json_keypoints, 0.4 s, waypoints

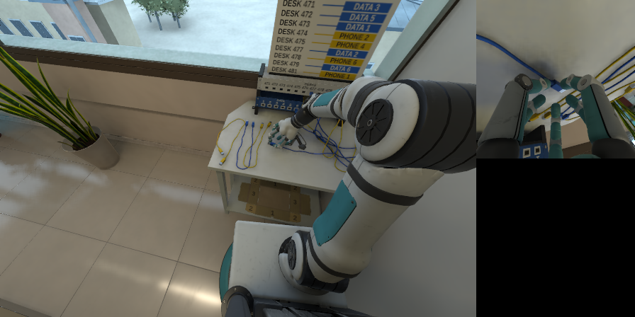R 559 58 36, 15 37 -92, 34 85 40, 38, tips 0 -27 147, 26 -9 147, 16 22 147, -15 22 147, -25 -8 147. Base. Camera 15 193 616, 58 5 -81, 9 -100 0
{"arm": {"points": [540.3, 13.0, 145.8, 548.8, 33.1, 24.3, 568.4, 82.1, 47.5], "thumb": [0.0, -27.2, 147.0], "index": [25.5, -8.6, 146.6], "middle": [15.8, 21.6, 146.7], "ring": [-15.4, 21.6, 146.6], "little": [-25.2, -8.4, 146.9]}, "base": [0.0, 0.0, 0.000]}

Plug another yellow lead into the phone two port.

{"arm": {"points": [539.6, 13.0, 136.3, 548.4, 33.0, 14.8, 568.0, 82.1, 38.0], "thumb": [0.0, -26.7, 147.0], "index": [25.0, -8.2, 146.7], "middle": [15.9, 21.5, 146.6], "ring": [-15.4, 21.4, 146.6], "little": [-25.1, -8.3, 146.7]}}
